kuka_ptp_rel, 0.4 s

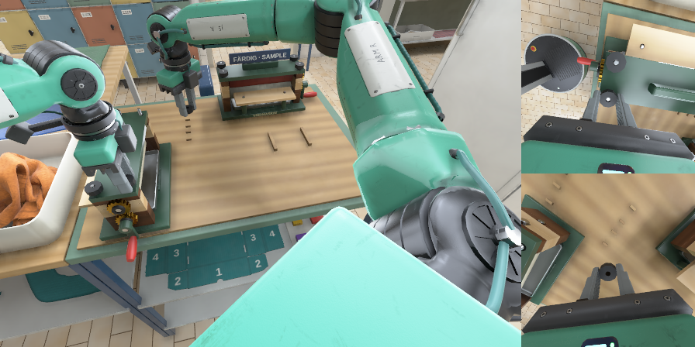R joints 108 42 -115 76 -74 81 13, 702 -336 131, 0 0 -100, 30 -96 0, 28. L joints 106 6 -97 91 105 -85 143, 523 -92 167, 0 1 -100, 86 -51 0, 28. Torso joints 629. Base. Head -44 47. Camera 115 -57 534, 49 -47 -74, -69 -72 0

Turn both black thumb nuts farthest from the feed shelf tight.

R: PTP_REL {A1 2.93, A2 -4.22, A3 -2.40, A4 -1.91, A5 3.70, A6 0.29, A7 36.46}
R: GRIP(17.8)
L: GRIP(0.0)
